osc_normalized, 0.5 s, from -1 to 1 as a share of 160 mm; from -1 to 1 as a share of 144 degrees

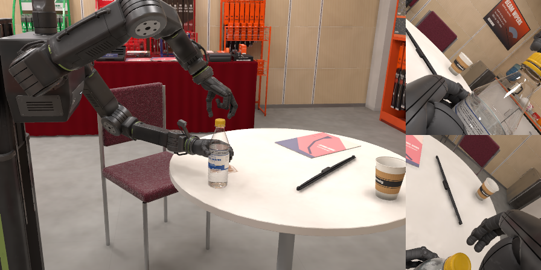R 552 -56 234, 0 0 -100, 98 -20 0, 43, tips 13 11 105, 20 67 105, 5 67 105, -8 34 56, -18 33 50. L 551 -59 111, 15 -99 0, -99 -15 0, 56, tips 13 -5 105, 17 -74 105, 3 -74 105, -11 -74 102, -23 -74 92. Camera 364 -1242 552, 11 95 -31, 99 -11 1

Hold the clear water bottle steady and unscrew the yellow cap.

[0.008, 0.006, -0.102, 0.000, 0.000, 0.000, 0.24, 0.000, 0.067, -0.006, 0.000, -0.028, 0.000, 0.000, -0.030, -0.006, 0.001, 0.001, -0.014, -0.005, 0.003, -0.006, 0.000, 0.000, 0.000, 0.000, 0.000, 0.000, -0.01, -0.008, -0.005, -0.001, 0.000, 0.000, 0.000, 0.000, 0.000, 0.000, 0.000, 0.000, 0.000, -0.001, -0.009, -0.004]
